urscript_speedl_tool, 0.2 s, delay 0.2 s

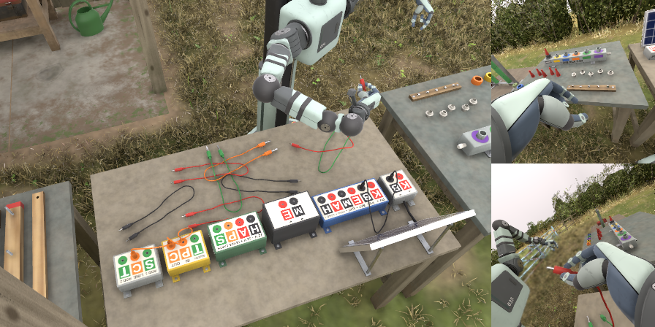R 398 885 955, -11 16 98, 99 0 11, 2, tips 13 28 104, 18 47 106, 6 38 52, -9 36 47. L 747 987 1446, -31 84 -44, -82 0 57, 14, tips 13 -20 104, 13 -58 105, 6 -37 62, -9 -34 55. Base. Camera 1238, 0 81 58, 100 0 0

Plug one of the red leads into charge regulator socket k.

speedl(in_tool([0.211, 0.072, -0.050, -0.45, 0.34, 0.03]), a=5) # right
rq_move(255) # right
set_thumb([0.005, 0.006, -0.003]) # right
set_index([0.000, 0.000, 0.000]) # right
set_middle([0.000, 0.000, 0.000]) # right
set_ring([0.000, 0.000, 0.000]) # right
speedl(in_tool([0.000, 0.000, 0.000, 0.00, 0.00, 0.00]), a=5) # left
rq_move(211) # left
set_thumb([0.000, 0.000, 0.000]) # left
set_index([0.000, 0.000, 0.000]) # left
set_middle([0.000, 0.000, 0.000]) # left
set_ring([0.000, 0.000, 0.000]) # left
set_base([0.000, 0.000, 0.00])
